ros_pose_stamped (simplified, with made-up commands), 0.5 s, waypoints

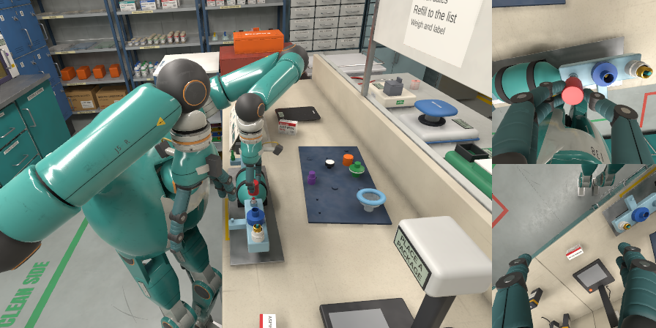R 384 -214 325, 0 0 -100, 0 100 0, 126, tips 0 -75 146, 12 74 147, -12 74 147. L 302 91 166, 0 1 -100, 36 -93 -1, 22, tips 0 20 145, 12 -20 146, -12 -19 147. Base. Camera 671 -517 694, -45 71 -54, 86 51 -5
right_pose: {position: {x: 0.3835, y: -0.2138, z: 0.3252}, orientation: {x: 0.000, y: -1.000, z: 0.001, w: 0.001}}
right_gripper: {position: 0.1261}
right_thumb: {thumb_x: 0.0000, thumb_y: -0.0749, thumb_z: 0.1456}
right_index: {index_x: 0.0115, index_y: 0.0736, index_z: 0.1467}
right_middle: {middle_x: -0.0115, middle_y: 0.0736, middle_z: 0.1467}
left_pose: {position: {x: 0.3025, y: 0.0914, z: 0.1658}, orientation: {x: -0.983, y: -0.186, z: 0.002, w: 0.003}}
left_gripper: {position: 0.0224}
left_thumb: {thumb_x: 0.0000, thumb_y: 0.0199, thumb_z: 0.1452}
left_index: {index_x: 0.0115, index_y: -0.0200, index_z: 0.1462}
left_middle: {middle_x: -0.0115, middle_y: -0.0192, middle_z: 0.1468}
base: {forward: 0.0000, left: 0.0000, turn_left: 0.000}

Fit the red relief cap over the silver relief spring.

right_pose: {position: {x: 0.3836, y: -0.2138, z: 0.3251}, orientation: {x: 0.000, y: -1.000, z: 0.001, w: 0.001}}
left_pose: {position: {x: 0.3019, y: 0.0918, z: 0.1520}, orientation: {x: -0.983, y: -0.186, z: 0.007, w: 0.005}}
left_gripper: {position: 0.0079}
left_thumb: {thumb_x: 0.0000, thumb_y: 0.0071, thumb_z: 0.1403}
left_index: {index_x: 0.0115, index_y: -0.0116, index_z: 0.1434}
left_middle: {middle_x: -0.0115, middle_y: -0.0078, middle_z: 0.1429}
